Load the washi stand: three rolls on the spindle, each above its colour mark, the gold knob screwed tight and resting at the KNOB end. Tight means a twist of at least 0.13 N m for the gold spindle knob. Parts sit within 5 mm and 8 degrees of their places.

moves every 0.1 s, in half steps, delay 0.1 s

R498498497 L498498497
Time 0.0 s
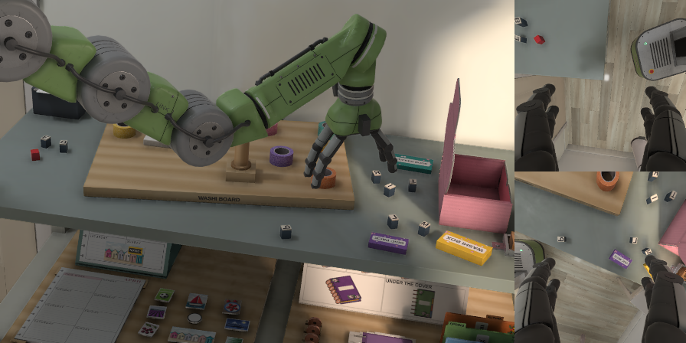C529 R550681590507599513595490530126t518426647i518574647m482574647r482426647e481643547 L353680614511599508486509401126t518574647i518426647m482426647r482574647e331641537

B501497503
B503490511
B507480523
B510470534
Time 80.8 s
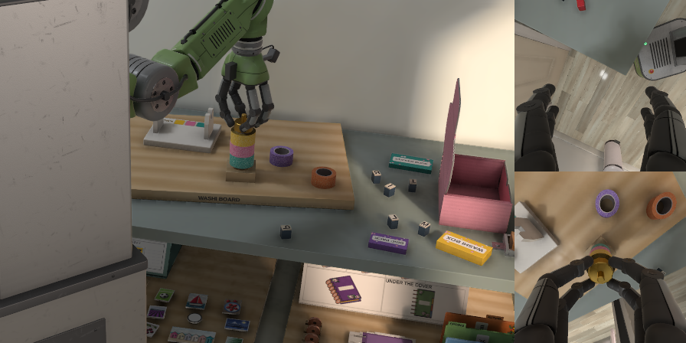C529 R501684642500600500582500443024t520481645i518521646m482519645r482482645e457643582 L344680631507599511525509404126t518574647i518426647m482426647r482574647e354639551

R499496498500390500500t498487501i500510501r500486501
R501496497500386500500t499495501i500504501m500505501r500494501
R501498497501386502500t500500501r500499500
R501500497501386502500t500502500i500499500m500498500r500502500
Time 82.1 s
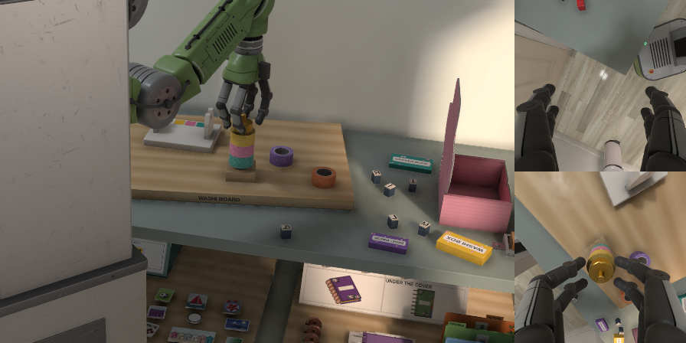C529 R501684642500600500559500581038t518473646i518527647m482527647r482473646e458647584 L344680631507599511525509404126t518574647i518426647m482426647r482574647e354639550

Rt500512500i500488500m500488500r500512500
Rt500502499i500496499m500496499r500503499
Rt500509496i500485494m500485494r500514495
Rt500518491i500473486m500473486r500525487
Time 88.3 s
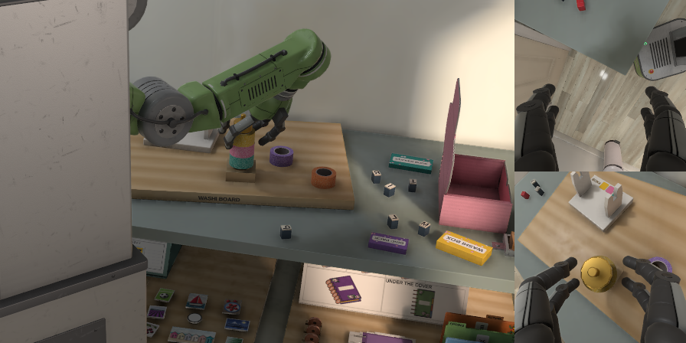C529 R501692642450576541577516562066t519459646i518541646m482542647r482458647e467652577 L344680631507599511525509404126t518574647i518426647m482426647r482574647e354639551

R503516493559486537500
R505516492558488535500
R504512495551492530500
R502510496539496523500
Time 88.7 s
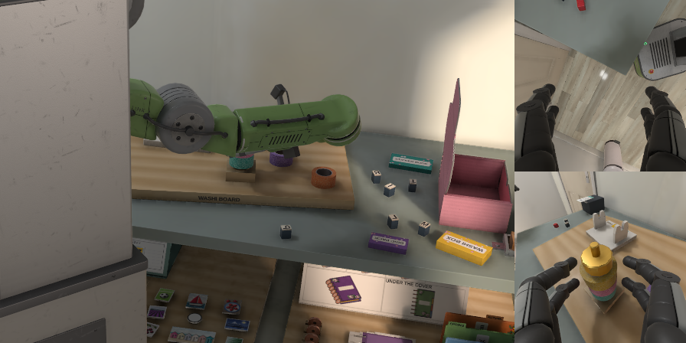C529 R502695641429537560566506575066t519459646i518541646m482542647r482458647e478654577 L344680631507599511525509404126t518574647i518426647m482426647r482574647e354639551

R501506497524498513500
R498502497510498505500
R498498497504500502500
hold
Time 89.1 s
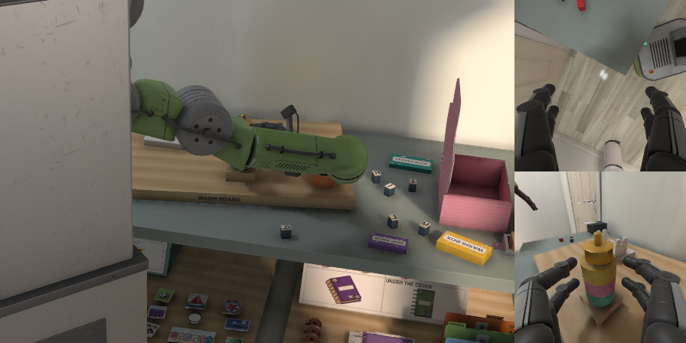C529 R502695641425521563564500576066t519459646i518541646m482542647r482458647e481654577 L344680631507599511525509404126t518574647i518426647m482426647r482574647e354639551

hold
hold
Rt500505500i500495500m500495500r500505500
R499498498
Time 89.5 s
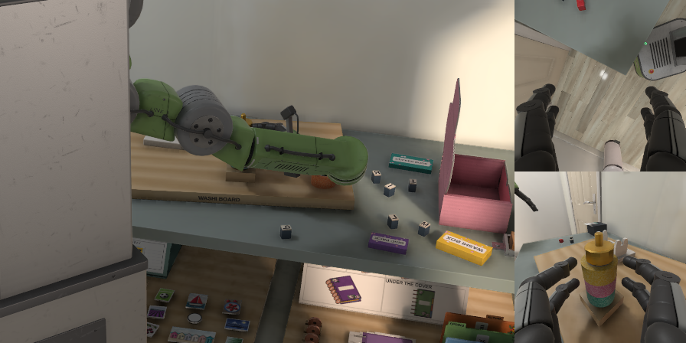C529 R502696641425520563565500576065t519460646i518541646m482541647r482459647e481654577 L344680631507599511525509404126t518574647i518426647m482426647r482574647e354639551

Rt500505500i500495500m500495500r500505500
Rt500505500i500495500m500495500r500505500
Rt500505500i500495500m500495500r500505500
Rt500505500i500495500m500495500r500505500
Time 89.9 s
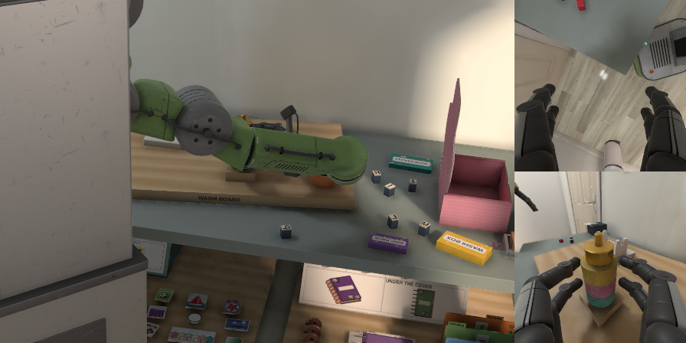C529 R502695641425520563565500576052t519467646i518534646m482535647r482465647e481654577 L344680631507599511525509404126t518574647i518426647m482426647r482574647e354639551

Rt500505500i500495500m500495500r500505500
Rt500505500i500495500m500495500r500505500
Rt500499500i500501500m500495500r500506500
Rt500504499i500493499m500493498r500507498
Rt500513497i500481496m500482495r500519495
Rt500521494i500470491m500471490r500529490
Rt500522493i500470489m500470489r500530489
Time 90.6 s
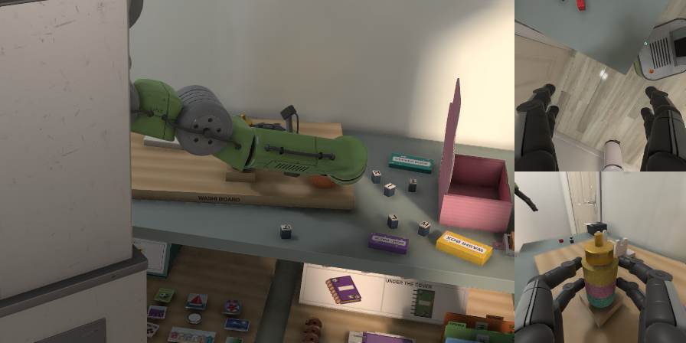C529 R502695641425520563565500576042t519471646i518529646m482529646r482471646e481654577 L344680631507599511525509404126t518574647i518426647m482426647r482574647e354639551

hold
Ri500472490
Rm500472490
hold
R499492498
